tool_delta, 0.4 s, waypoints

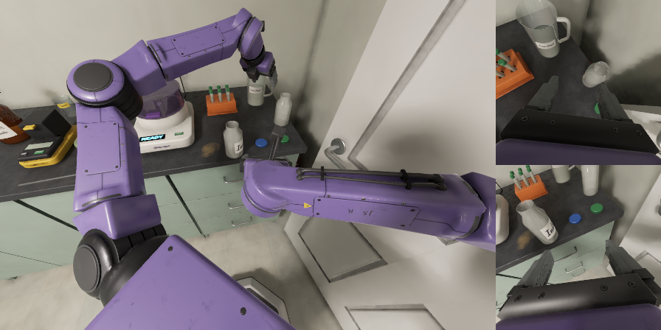R 47 356 321, 7 57 82, 100 0 -8, 94. L 61 265 638, 32 77 55, 87 -1 -50, 70. Camera 1357, 0 76 65, 100 0 0

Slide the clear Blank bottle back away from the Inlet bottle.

done
